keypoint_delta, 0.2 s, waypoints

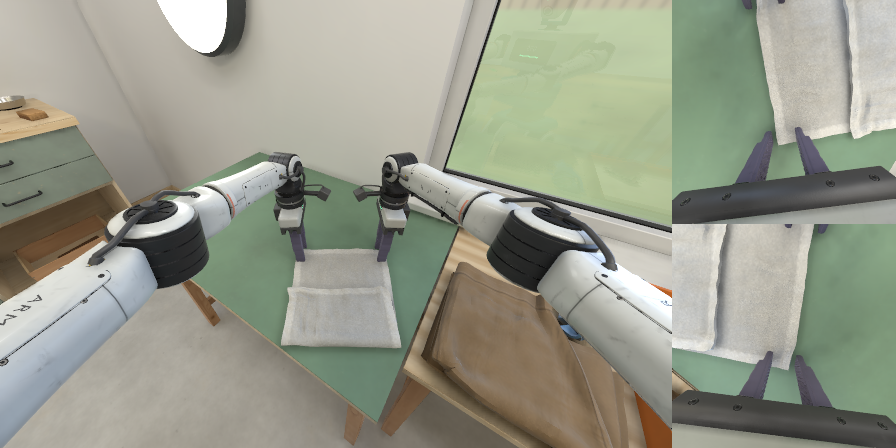R 128 515 469, -5 100 -4, 0 4 100, 41. L -99 515 470, 5 100 -5, 0 -5 -100, 41. Base. Head 0 41. Camera 531, 0 66 75, 100 0 0

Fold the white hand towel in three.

R500504500 L500503500 B500500500
